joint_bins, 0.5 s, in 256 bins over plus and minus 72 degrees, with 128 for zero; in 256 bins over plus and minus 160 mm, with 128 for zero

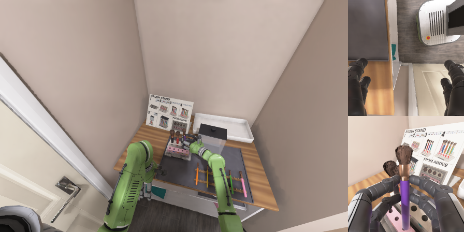R joints -1 -20 51 66 76 -49 44, 641 -38 999, 76 61 -21, 60 -79 -10, 11, tips 19 -15 146, 18 12 146, -18 12 146, -18 -16 146. L joints -11 -56 95 78 118 153 116, 365 131 987, 3 -5 -100, -98 20 -4, 126, tips 18 74 147, 18 -74 147, -18 -74 147, -18 74 147. Torso joints 747. Base. Camera 118 5 1606, 78 5 -62, 6 -100 0

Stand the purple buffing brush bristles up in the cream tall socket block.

131 153 101 118 172 121 82 0 128 128 128 128 127 127 128 128 128 128 127 128 128 127 128 129 128 128 128 255 128 128 128 128 128 128 128 128 128 128 128 128 128 128 128 128
